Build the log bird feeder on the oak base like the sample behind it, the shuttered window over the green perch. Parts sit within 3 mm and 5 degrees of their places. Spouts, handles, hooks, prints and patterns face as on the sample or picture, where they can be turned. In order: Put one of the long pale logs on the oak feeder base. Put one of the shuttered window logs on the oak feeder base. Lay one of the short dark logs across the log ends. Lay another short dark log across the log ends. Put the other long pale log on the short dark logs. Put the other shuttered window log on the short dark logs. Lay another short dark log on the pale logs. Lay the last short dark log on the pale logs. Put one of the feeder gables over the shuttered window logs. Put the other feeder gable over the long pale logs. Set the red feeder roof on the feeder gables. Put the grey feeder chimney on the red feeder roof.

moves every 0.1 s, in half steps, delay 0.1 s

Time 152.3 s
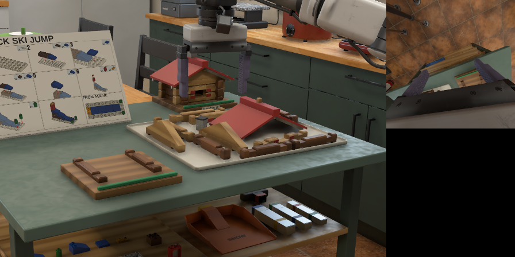C517 R510572546501600500406500465110e579535493

hold
B501499501
B504495504
B509490509
B514484514
B518479519
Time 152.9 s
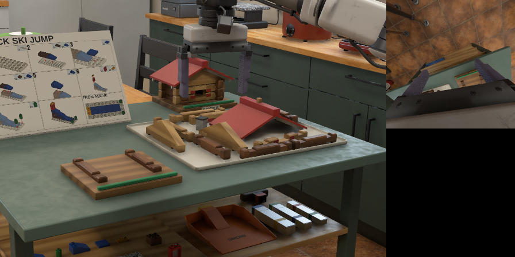C517 R510572546501600500407501464110e580535494

B522474523
B526470527
B529466530
B532463533
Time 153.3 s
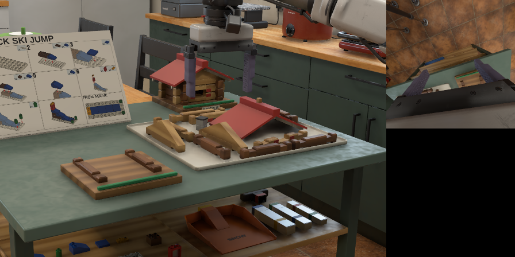C517 R513572548501600500409501458110e586535500

B535460535
B538458537
B539457539
B540456540
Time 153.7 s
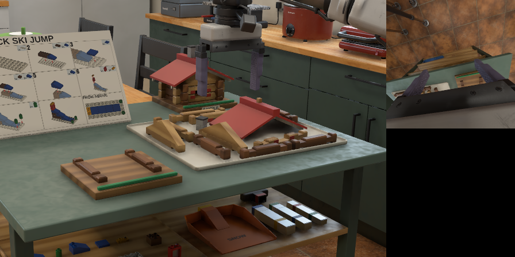C517 R519572552501600500414501448110e598535514

B540456541
B540456540
B539457540
B537458538
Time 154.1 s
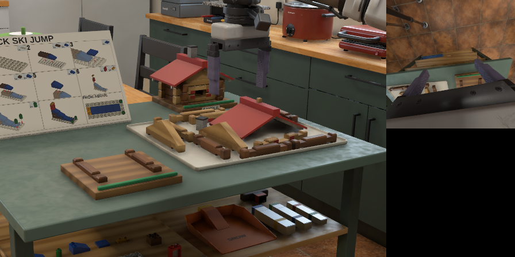C517 R523572556501600500420501440110e604535525

B535460536
B533463533
B530466531
B526470527
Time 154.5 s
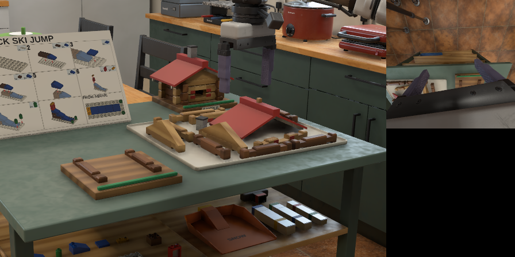C517 R527572561500600500427501432110e611535538

B522474523
B519478519
B515483515
B510489510
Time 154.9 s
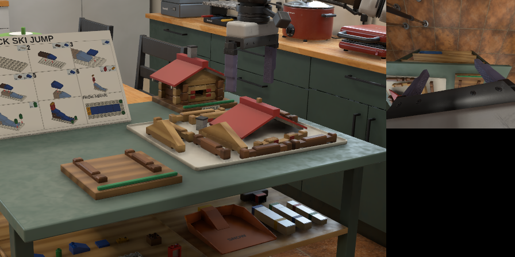C517 R530572564501600500431500427110e615535547

B505494505
hold
hold
hold
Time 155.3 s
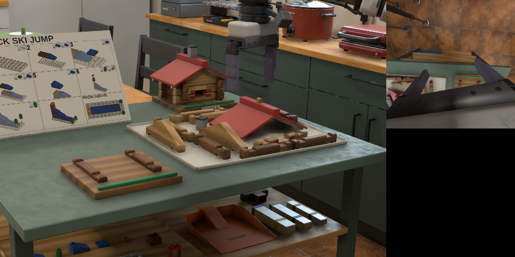C517 R530572565501600500433501426110e616535550

hold
R500500500500500500460
R500500504500502500460
R498500518498506499460
R496500536496512495500
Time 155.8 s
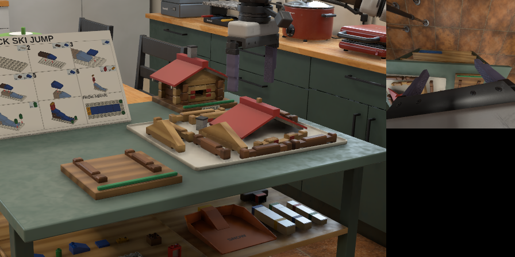C517 R530572567501600500432500427110e615535550

R495500563493520493500
R495500587491528492460
R492500606488534492460
R490500612486536491460
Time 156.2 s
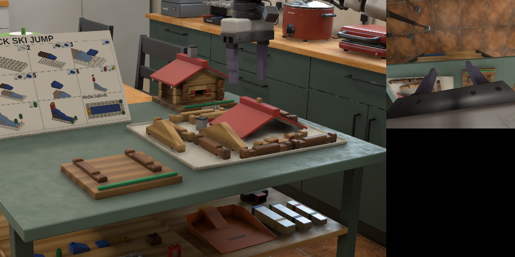C517 R529572580505600495422500438069e610533553

R489500614486536491466
R489500614486536491500
R489498614485536493500
R489498614484536495500e427500563
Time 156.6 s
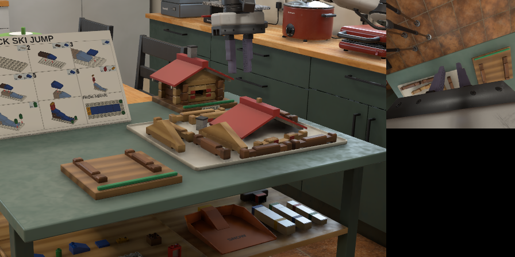C517 R526572606508598481407500463028e595528566

R488500616484538495500e428504568
R486502615484538495500e430500576
R486498615483536496500e439490585
R486498615484536499500
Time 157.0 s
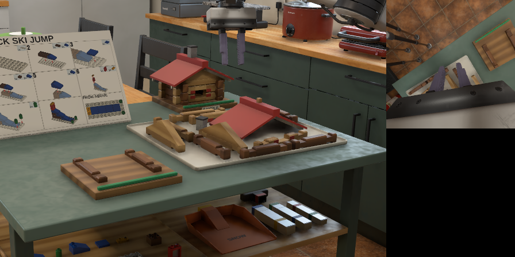C517 R524572626506595470401501485028e584528576

R486498615485536502500
R485498614485538502500
R484498615485538502500
R484500615485538502500
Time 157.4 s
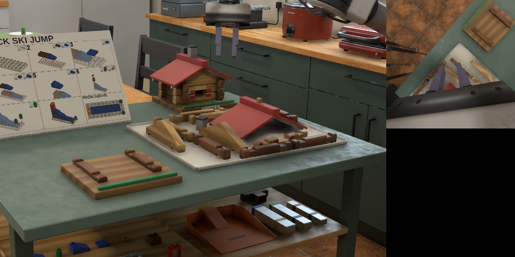C517 R521572649496591459401501511028e573526595

R484506615485536505500
R484514615484536506500
R483526612486536508500
R484538611486536508500
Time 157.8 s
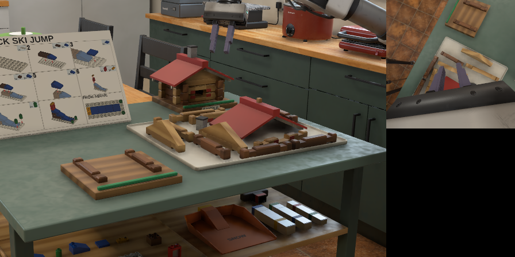C517 R517573672482586452407501536028e567525617

R483550605488534507500
R484556604488532507500
R484560604489532510500
R484562604489532510500
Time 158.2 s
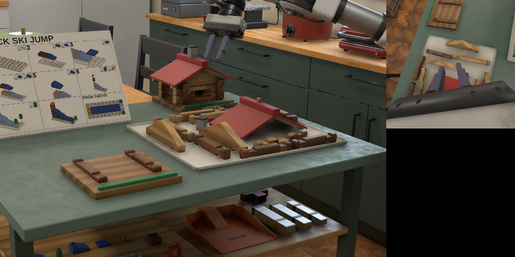C517 R514583694467580450417501556028e564530636

R485562602491532511500
R483562601491532511500
R482564602492532512500
R483564601492532512500
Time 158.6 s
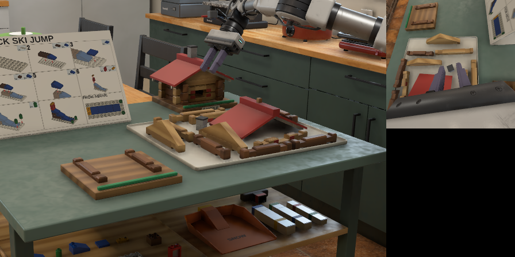C517 R510596715450573453432501573028e565538654

R486562593494530510500
R487558580495524508500
R490548553498516506500
R494536527500510504500
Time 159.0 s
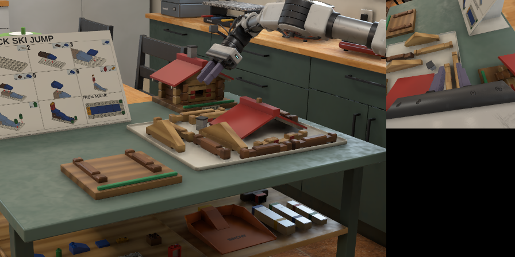C517 R508608733438568460447501585028e569548670

R496520507
R499510502
R498504499
hold
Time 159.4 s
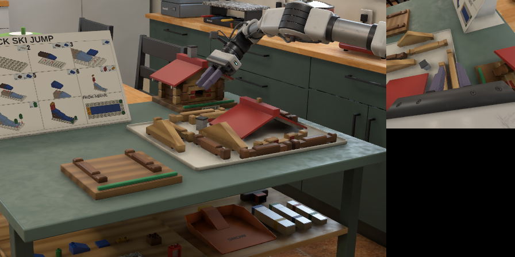C517 R507612735436567462449500586028e570551673

hold
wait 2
R498504499
R496514495
R491526492
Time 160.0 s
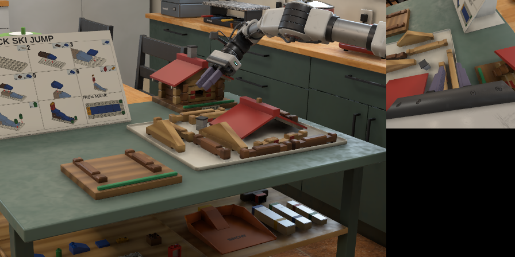C517 R507612735436567462449500586028e569551673

R489540488
R487550487
R490552489
R494544494
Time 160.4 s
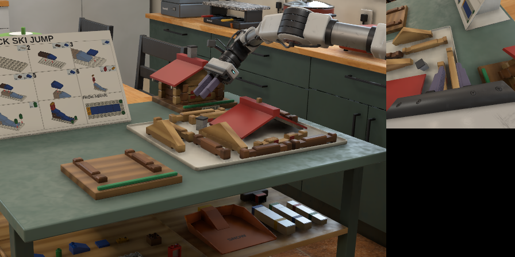C517 R505621732436567462449500586028e568556672

R498530499
R499516502
hold
hold
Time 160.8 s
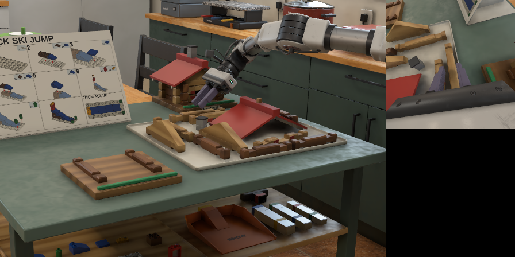C517 R504626732436567462449500586028e568559672

hold
R502504501
R502508501
R502516501
R502520501500498500500
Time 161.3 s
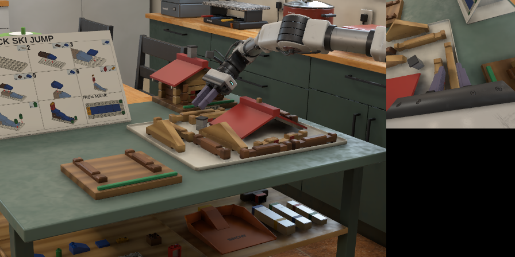C517 R504627732436567462449500586028e569559673

R502522501
R500520500
R500516500
R500512500
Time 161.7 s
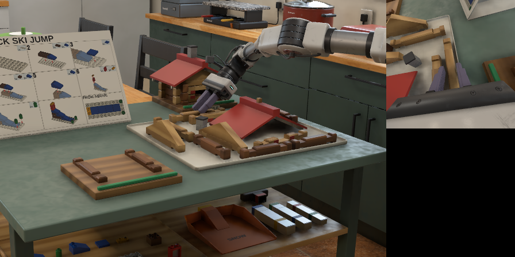C517 R505631732436567462449500586028e569562674

hold
hold
R500500500500500500472
hold
hold
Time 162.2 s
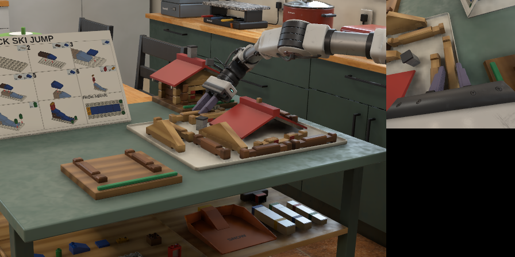C517 R505632732436567462449500586028e569563674

hold
hold
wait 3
R500496500
R500492500
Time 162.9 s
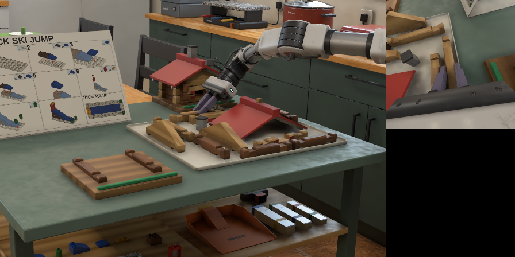C517 R505632732436567462449500586021e569563674

R498480499
R498466499
R498448499
R498434496
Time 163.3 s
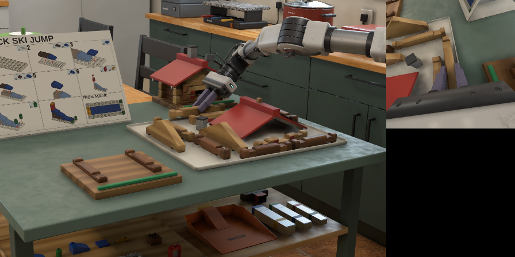C517 R504628732436567462449500586021e569561673

R493428481
R483430463
R469444437
R457458418
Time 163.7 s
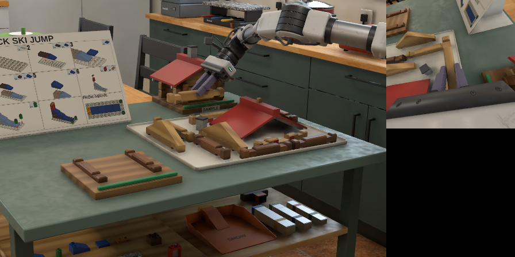C517 R501612725436567462449500586021e566550665

R450476404
R447488400
R447498400
R448498398
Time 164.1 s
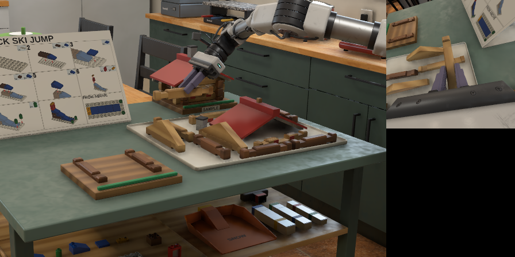C517 R492609708436567462449500586021e562546652

R448500398
R447500397500498500500
R447500397
R447500397
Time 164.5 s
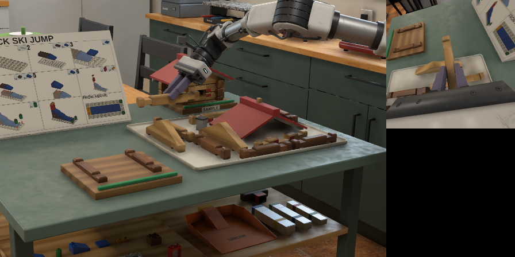C517 R482609687437567461448500585021e560543636

R447500397
R448500398
R448498398
R448498398
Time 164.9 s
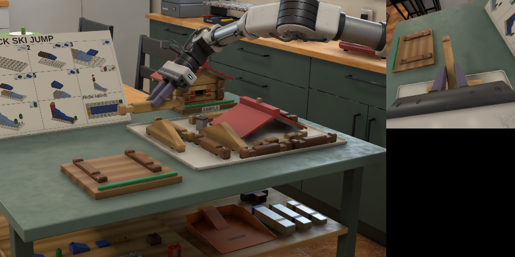C517 R472609666437567461448500585021e560542622

R447500397
R448502398
R447504400
R447506400
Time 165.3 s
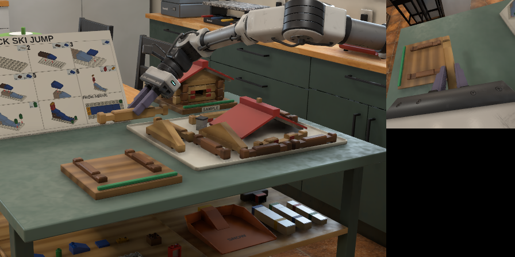C517 R461610646437567461448500585021e562543611

R449514401500498500500
R454522409
R464530430
R474534448
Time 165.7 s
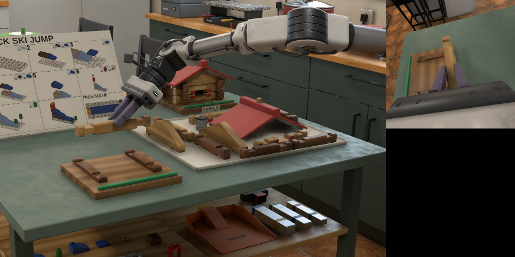C517 R451613627438568461447500585021e562548605

R487534473
R495532490
R498524499
R500518500
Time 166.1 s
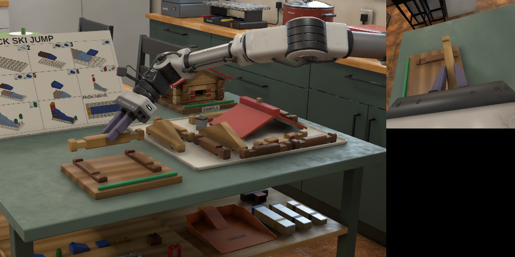C517 R449620621437567461447500585021e562553604

R500512500
hold
hold
hold
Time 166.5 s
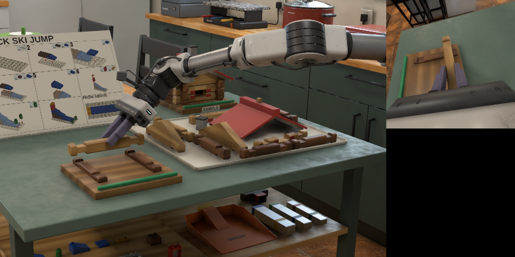C517 R449622621437567461447500585021e561555604

R503508499498500499500
R504518500
R503522499
R501518498
R501514498
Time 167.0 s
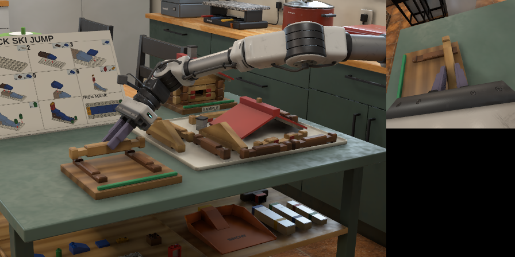C517 R449625621438567460447501585021e561557604

R500512500
R499512502
R500510500
R500508500
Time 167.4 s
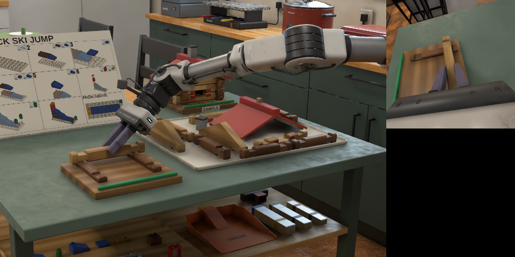C517 R449627621438567460447501585021e561558605

R500508500
hold
R502504501
R500502500
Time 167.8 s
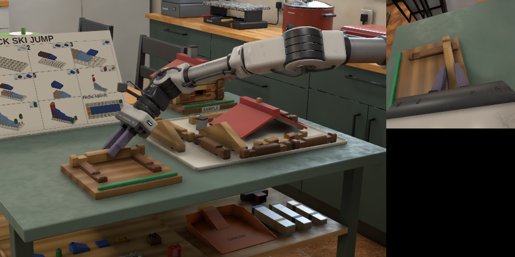C517 R449629621438567460447501585021e561559605

hold
hold
hold
R500500500500500500519
hold
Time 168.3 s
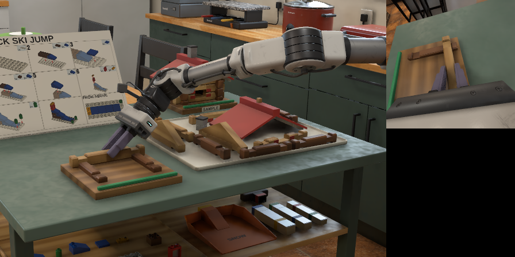C517 R449629621438567460447501585021e561559605

hold
hold
hold
hold
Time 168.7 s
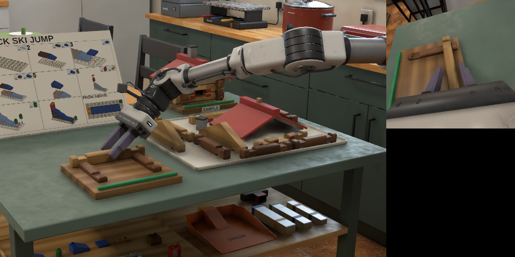C517 R449629621438567460447501585040e561559605

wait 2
R500496500
R500492500
R502478501
R503466502
R513450506
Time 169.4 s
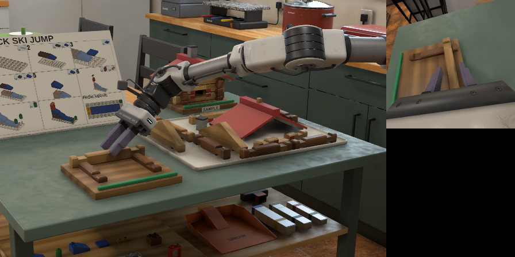C517 R449627621438567460447501585040e561558605

R529444511
R556446524500498500500e519434474
R578454533e521436471
R595468541501496498500e524438473
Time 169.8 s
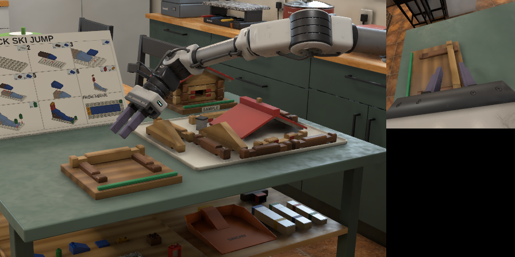C517 R457616625438567460447501585040e563549601

R602484544e522452476
R606494546501496498500
R608502547501496498500e513484480
R607502544501496498500e508500479
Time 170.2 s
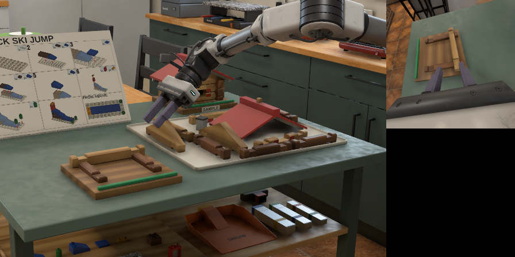C517 R478612634439568459445500584040e568538595

R608502547501496498500e506500487
R608502547501496498500
R606502549501496498500
R608504547501496498500
